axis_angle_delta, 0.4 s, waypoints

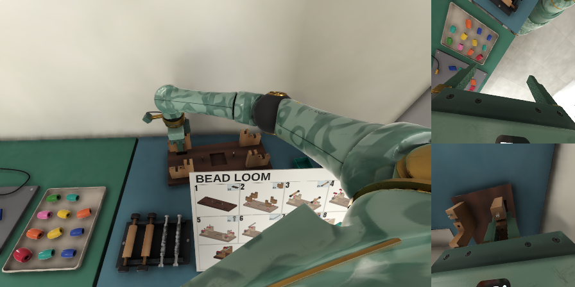R 547 -151 68, -1 0 -100, 94 -35 -1, 16. L 342 311 310, -7 0 -100, -99 16 7, 110. Base. Head -31 50. Camera 106 -38 610, 55 -33 -77, -51 -86 0

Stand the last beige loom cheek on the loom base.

right position: 0.3 0.1 -1.2; rotation: 0.14 -0.62 -0.77 0.8; gripper: 0.0
left position: -0.1 -0.1 0.0
base: 0.0 0.0 0.0
head: -1.0 -0.9
